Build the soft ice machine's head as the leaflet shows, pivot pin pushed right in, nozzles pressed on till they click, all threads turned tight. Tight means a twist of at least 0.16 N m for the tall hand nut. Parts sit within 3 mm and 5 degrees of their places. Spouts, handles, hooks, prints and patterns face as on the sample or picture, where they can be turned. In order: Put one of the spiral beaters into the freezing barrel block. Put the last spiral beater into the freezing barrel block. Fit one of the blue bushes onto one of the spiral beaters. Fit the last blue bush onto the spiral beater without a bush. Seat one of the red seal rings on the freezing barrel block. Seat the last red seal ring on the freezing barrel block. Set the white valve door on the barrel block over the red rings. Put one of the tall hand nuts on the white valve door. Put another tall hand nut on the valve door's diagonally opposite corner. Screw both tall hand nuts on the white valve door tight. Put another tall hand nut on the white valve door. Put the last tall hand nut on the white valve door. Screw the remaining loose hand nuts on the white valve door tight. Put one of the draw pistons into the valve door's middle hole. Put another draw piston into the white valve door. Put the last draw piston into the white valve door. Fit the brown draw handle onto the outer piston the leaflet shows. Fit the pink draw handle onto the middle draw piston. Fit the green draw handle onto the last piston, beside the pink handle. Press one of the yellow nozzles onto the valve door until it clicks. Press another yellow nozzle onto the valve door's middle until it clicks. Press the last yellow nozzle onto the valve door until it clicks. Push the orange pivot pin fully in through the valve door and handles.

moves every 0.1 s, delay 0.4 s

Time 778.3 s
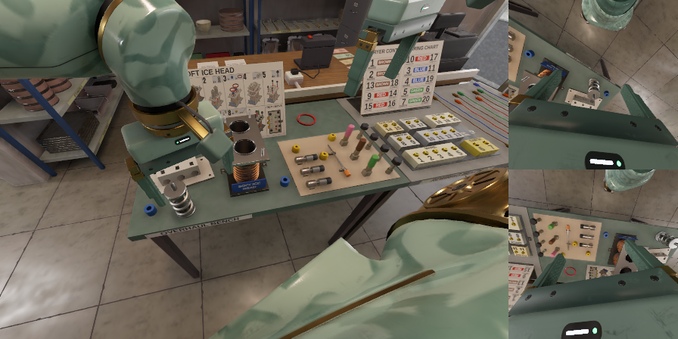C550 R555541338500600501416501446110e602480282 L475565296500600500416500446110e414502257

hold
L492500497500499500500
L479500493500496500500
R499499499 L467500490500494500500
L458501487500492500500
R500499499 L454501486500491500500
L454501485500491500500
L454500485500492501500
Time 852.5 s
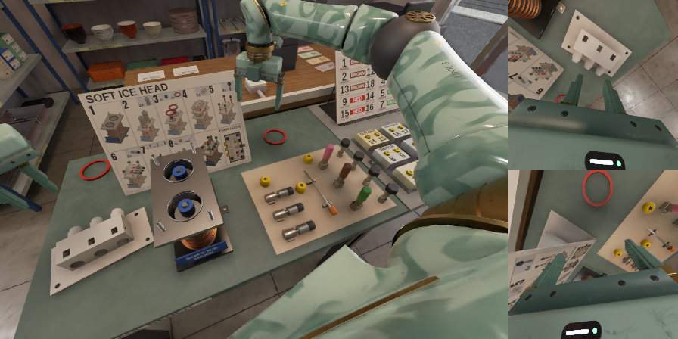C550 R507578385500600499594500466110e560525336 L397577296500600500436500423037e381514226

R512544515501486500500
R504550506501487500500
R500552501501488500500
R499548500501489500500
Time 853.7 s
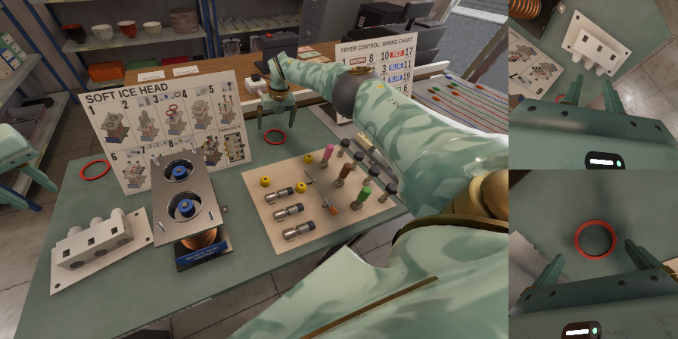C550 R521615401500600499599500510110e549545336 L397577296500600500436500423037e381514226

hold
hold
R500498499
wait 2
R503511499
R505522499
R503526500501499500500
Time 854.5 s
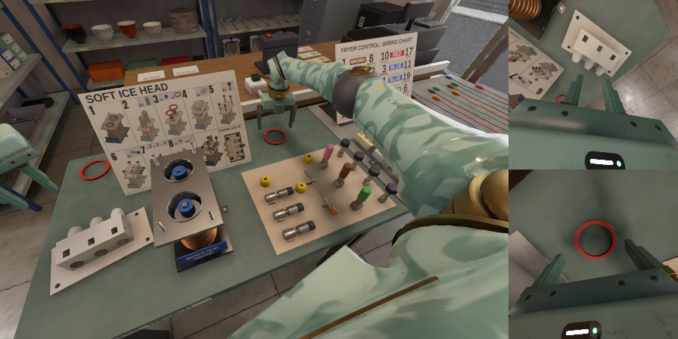C550 R521615401500600499599500510110e550545336 L397577296500600500436500423037e381514226

R501524500
R500516499
R500509499
R501504500
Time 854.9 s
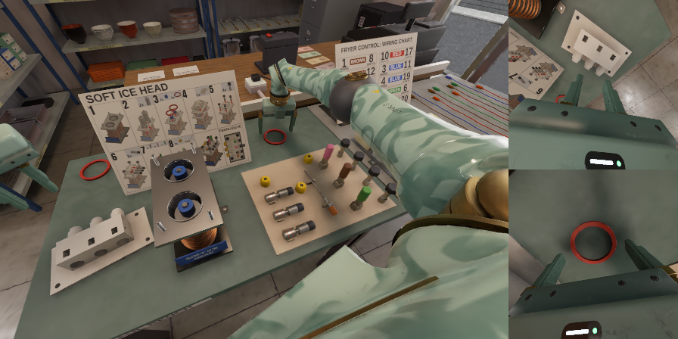C550 R522623401500600500599500511110e548550335 L397577296500600500436500423037e381514226

hold
hold
R501503500500500501467
hold
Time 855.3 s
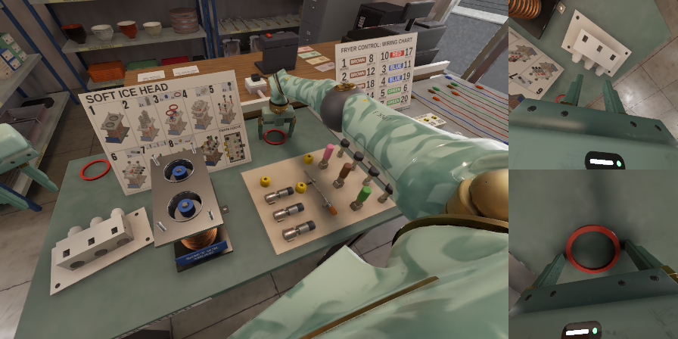C550 R522627401500600500599500511110e545552335 L397577296500600500436500423037e381514226

R500504500
R500501500
R500490500
R499475499
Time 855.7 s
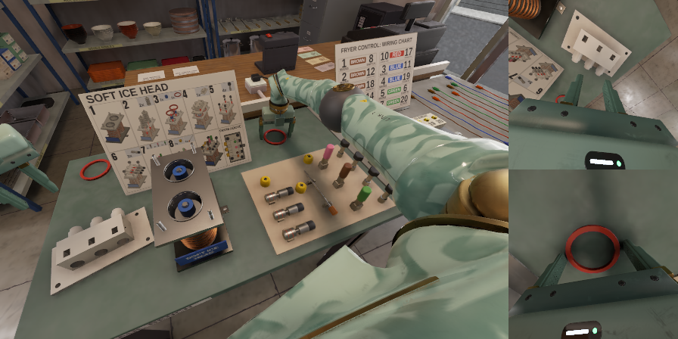C550 R523628401501600500599499511089e545553335 L397577296500600500436500423037e381514226

R497459495
R494450491
R493447490
R493447489
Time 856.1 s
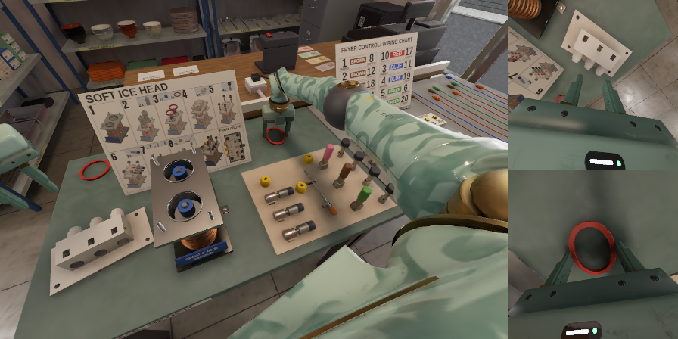C550 R523625401500600500599500511077e547551335 L397578296500600500436500423037e381514226

R492447489
R491447488
R487450484
R483455479
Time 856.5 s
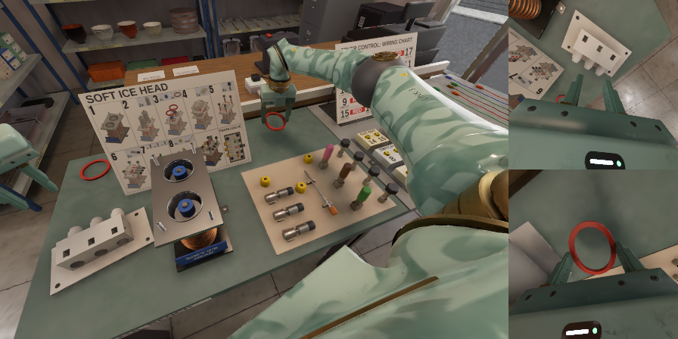C550 R519600397499600501599500511077e559536337 L397577296500600500436500423037e381514226

R476466471499501499500
R470476465
R467487461
R465495460
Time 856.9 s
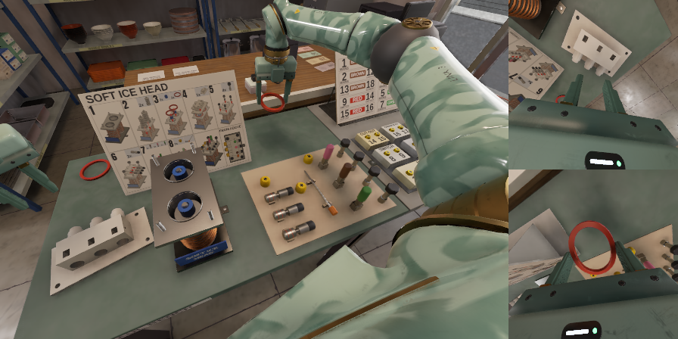C550 R514581391499600501599501511077e561527336 L397577296500600500436500423037e381514226

R464499459
R465500459
R464499458
R465499459
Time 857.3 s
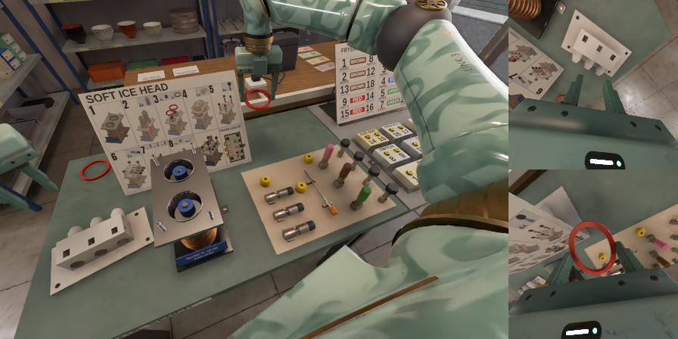C550 R501572376500600500599500510077e561521335 L397577296500600500436500423037e381514226

R465500459
R465500459
R465500460
R465501460
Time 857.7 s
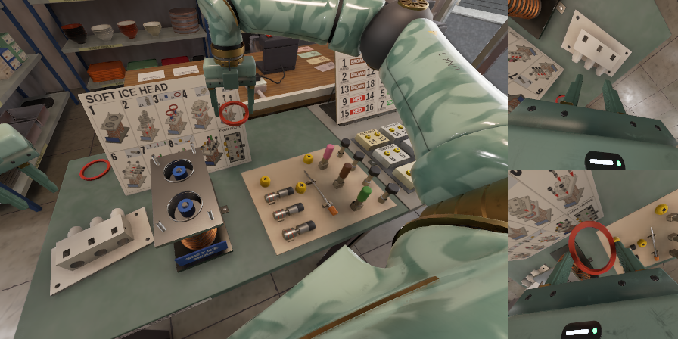C550 R485572358500600500600500510077e554521336 L397577296500600500436500423037e381514226

R465503460
R467506461
R474507470
R483506480
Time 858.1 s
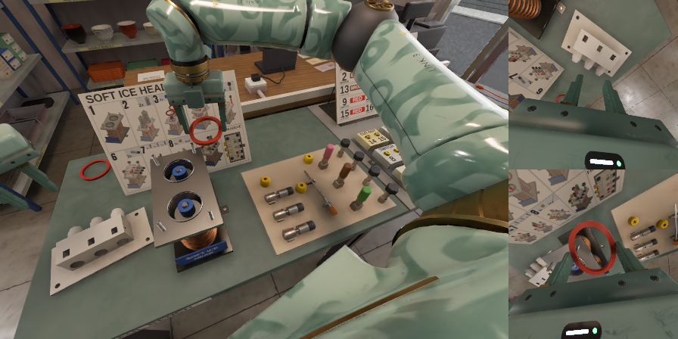C550 R469572340500600500599500510077e542522335 L397577296500600500436500423037e381514226

R492503490
R498500497500500501500
hold
R501500500
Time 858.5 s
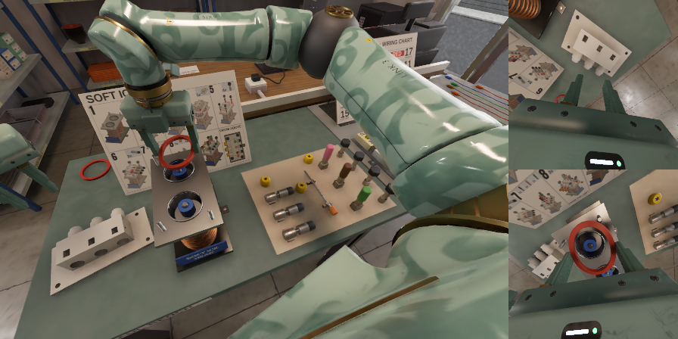C550 R455575325500600500599500510077e526524332 L397577296500600500436500423037e381514226

hold
hold
hold
hold
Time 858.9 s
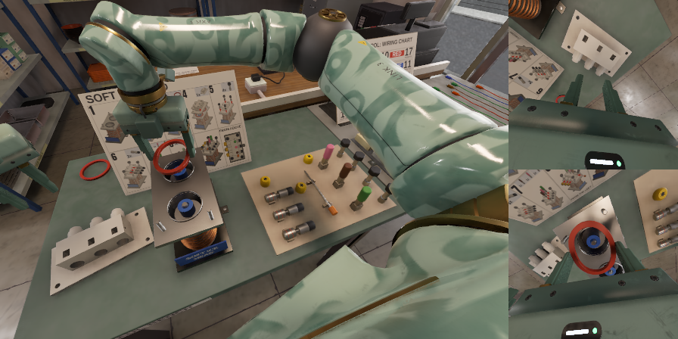C550 R454575324499600500600501510077e526524332 L397577296500600500436500423037e381514226

hold
R501509499
R501519498
R500523498
R500521498500500500508
R500515498
R500509499
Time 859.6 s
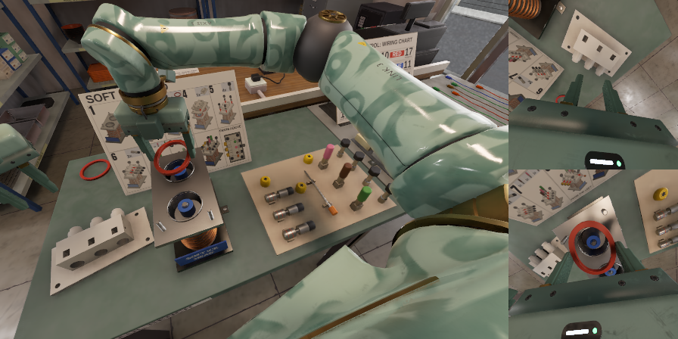C550 R454577324499600500599501510077e526525332 L397577296500600500436500423037e381514226

hold
R501501500500500500525
hold
hold
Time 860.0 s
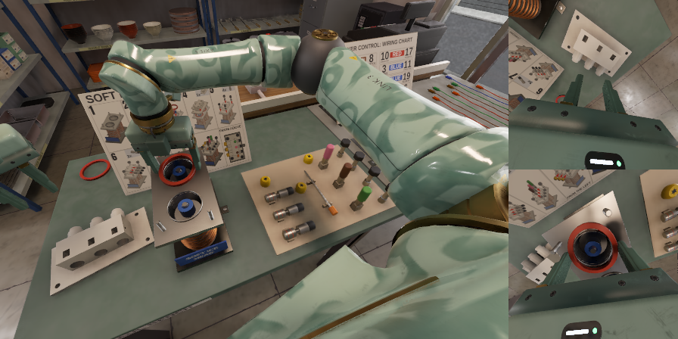C550 R454587324500600500600500510085e526531333 L397577296500600500436500423037e381514226

R500500499
hold
hold
hold
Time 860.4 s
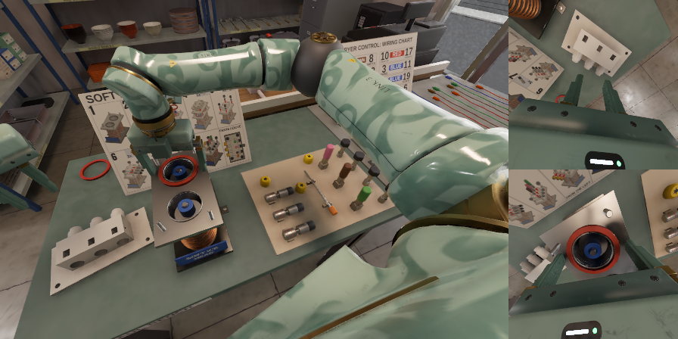C550 R454587324500600500600500510110e526531333 L397577296500600500436500423037e381514226

hold
R500493500
R500485500
R501478500
R503475501
R511474510
R520474520
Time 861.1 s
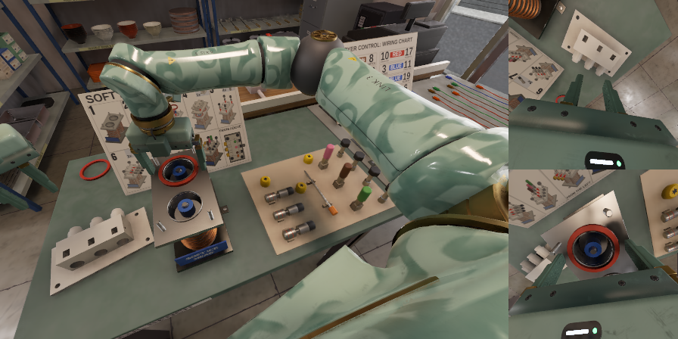C550 R454584324500600500599500510110e526529333 L397577296500600500436500423037e381514226

R526479526
R528485528
R529494529
R529502530
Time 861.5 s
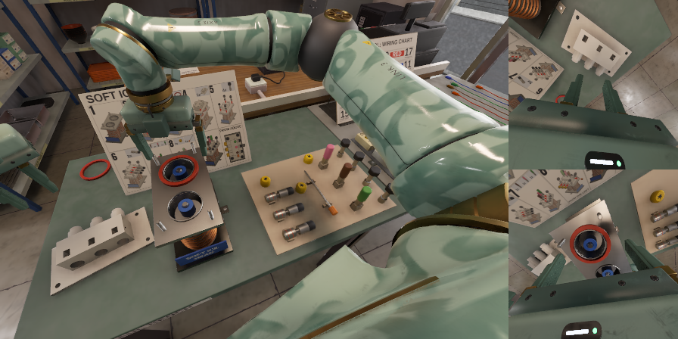C550 R458575327500600500600500510110e528524333 L397578296500600500436500423037e381514226

R528512529
R525518525
R519517519500500500500
R513513513
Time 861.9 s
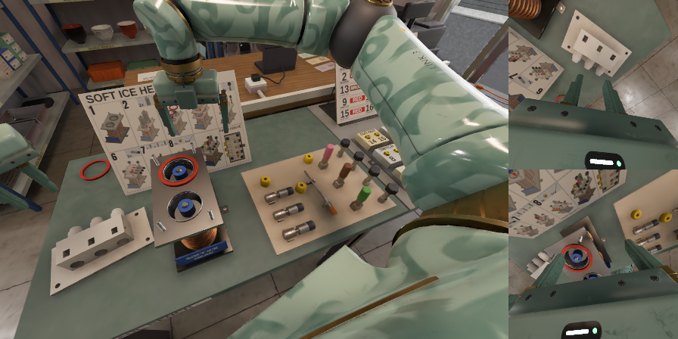C550 R470570340499600500599501510110e540520335 L397577296500600500436500423037e381514226

R506506506
hold
R500499499
hold
